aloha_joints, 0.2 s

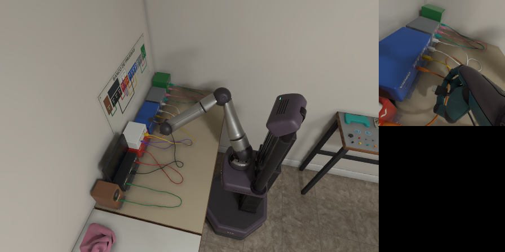R joints 37 37 57 98 103 -78 -31, 577 -94 42, 37 -5 -93, -13 -99 0, 8, tips 18 31 106, 18 62 108, 7 45 63, -10 43 56, -22 42 51. Torso joints 510. Base. Camera 195 763 1220, 15 -61 -78, -97 -23 0
[0.651, 0.650, 0.993, 1.715, 1.803, -1.361, -0.535, 0.08, 0.018, 0.031, 0.106, 0.018, 0.062, 0.108, 0.007, 0.045, 0.063, -0.010, 0.043, 0.056, -0.022, 0.042, 0.051, 0.510, 0.000, 0.000, 0.000]

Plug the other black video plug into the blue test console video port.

[0.648, 0.719, 0.990, 1.665, 1.712, -1.288, -0.621, 0.00, 0.018, 0.036, 0.103, 0.020, 0.054, 0.104, 0.007, 0.045, 0.063, -0.010, 0.043, 0.056, -0.022, 0.042, 0.051, 0.510, 0.000, 0.000, 0.000]
